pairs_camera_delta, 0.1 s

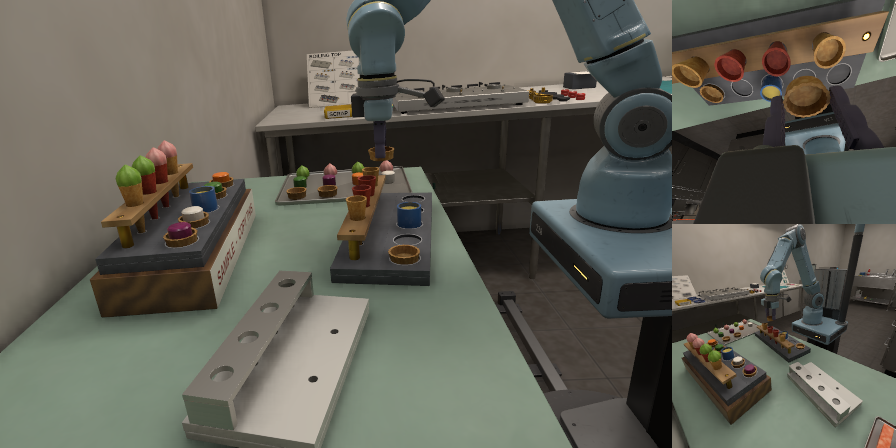R 75 -126 787, 8 93 37, 14 -38 92, 45. Base. Camera 1186, -8 -93 -37

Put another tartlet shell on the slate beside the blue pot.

position x=+10 y=+25 z=-44 rotation rx=+0.0 ry=+1.3 rz=+0.2 grip=-1
